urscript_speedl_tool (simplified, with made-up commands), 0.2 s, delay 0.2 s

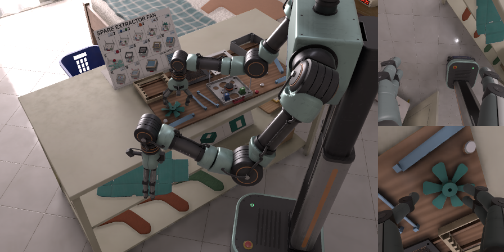R -78 1153 1280, -9 100 -1, -99 -9 -8, 74, tips 0 -46 146, 12 45 146, -12 45 147. L -135 1022 761, 0 100 0, 20 0 98, 126, tips 0 75 145, 12 -74 147, -12 -74 147. Base. Camera 1214, -1 71 70, 100 2 0

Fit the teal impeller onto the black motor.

right: speedl(in_tool([0.000, -0.002, 0.026, 0.00, 0.00, 0.00]), a=5)
right: rq_move(105)
right: set_thumb([0.000, 0.000, 0.000])
right: set_index([0.000, 0.000, 0.000])
right: set_middle([0.000, 0.000, 0.000])
left: speedl(in_tool([0.000, 0.000, 0.000, 0.00, 0.00, 0.00]), a=5)
left: rq_move(0)
left: set_thumb([0.000, 0.000, 0.000])
left: set_index([0.000, 0.000, 0.000])
left: set_middle([0.000, 0.000, 0.000])
set_base([0.000, 0.000, 0.00])
